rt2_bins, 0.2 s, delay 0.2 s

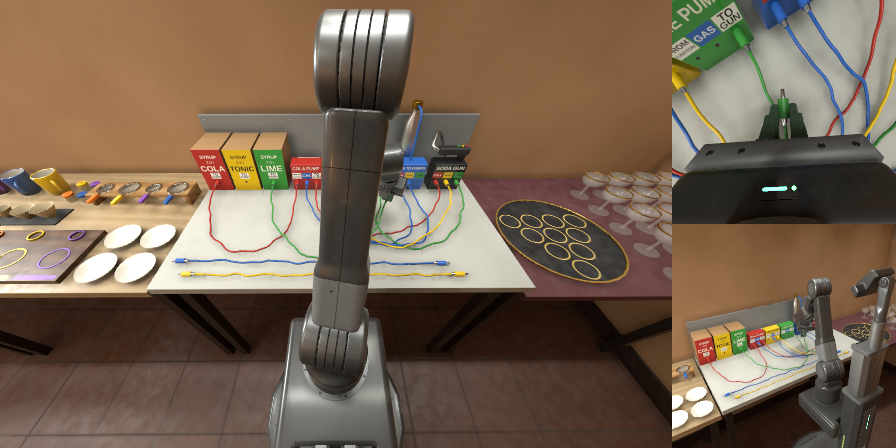R 546 -189 86, 38 -19 -91, -45 -90 0, 14. Base. Head 0 46. Camera -88 -1 600, 70 0 -72, 0 -100 0

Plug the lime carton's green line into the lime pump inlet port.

0 150 149 124 129 129 156 254 128 128 128 128 128
